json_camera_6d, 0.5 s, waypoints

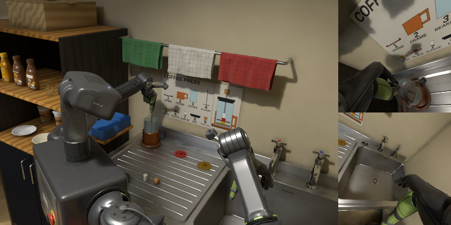R 230 228 866, -4 92 40, 82 -20 54, 96, tips 15 -12 123, 21 106 124, 4 106 125, -13 107 122, -28 104 102. L -93 -17 1585, -4 92 40, -19 38 -90, 0, tips 16 -38 124, 16 -54 126, 6 -45 63, -10 -42 56, -22 -42 51. Base. Camera 832, 4 -92 -40
{"right": {"position": [0.230, 0.228, 0.866], "rotation": [-0.574, -0.349, 0.741, 0.817, -0.195, 0.542], "gripper": 0.096, "thumb": [0.015, -0.012, 0.123], "index": [0.021, 0.106, 0.124], "middle": [0.004, 0.106, 0.125], "ring": [-0.013, 0.107, 0.122], "little": [-0.028, 0.104, 0.102]}, "left": {"position": [-0.093, -0.017, 1.585], "rotation": [0.981, 0.112, -0.156, -0.187, 0.382, -0.905], "gripper": 0.000, "thumb": [0.016, -0.038, 0.124], "index": [0.016, -0.054, 0.126], "middle": [0.006, -0.045, 0.063], "ring": [-0.010, -0.042, 0.056], "little": [-0.022, -0.042, 0.051]}, "base": [0.000, 0.000, 0.000]}

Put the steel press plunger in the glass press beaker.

{"right": {"position": [0.230, 0.229, 0.866], "rotation": [-0.574, -0.349, 0.740, 0.818, -0.196, 0.541], "gripper": 0.096, "thumb": [0.015, -0.012, 0.123], "index": [0.021, 0.106, 0.124], "middle": [0.004, 0.106, 0.125], "ring": [-0.013, 0.107, 0.122], "little": [-0.028, 0.104, 0.102]}, "left": {"position": [-0.094, 0.005, 1.594], "rotation": [0.981, 0.116, -0.154, -0.188, 0.389, -0.902], "gripper": 0.000, "thumb": [0.018, -0.052, 0.119], "index": [0.019, -0.038, 0.121], "middle": [0.006, -0.045, 0.063], "ring": [-0.011, -0.042, 0.056], "little": [-0.022, -0.042, 0.050]}, "base": [0.000, 0.000, 0.000]}
